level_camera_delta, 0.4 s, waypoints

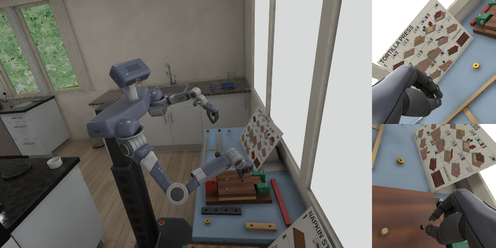R 206 775 891, 3 100 4, 62 -5 78, 0, tips 15 37 125, 16 57 126, 7 44 65, -10 42 58, -22 41 53. L 108 644 1326, 0 100 0, -95 0 31, 0, tips 15 -44 124, 24 -53 125, 6 -51 126, -10 -41 61, -22 -40 55. Base. Camera 887, -6 43 90, 99 13 0

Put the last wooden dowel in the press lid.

R499510499501500499500t501509497i501492497m500500501r500500500l500500500 L500500500t500496499i500501499m500503499r500500500l500500500 B500500500
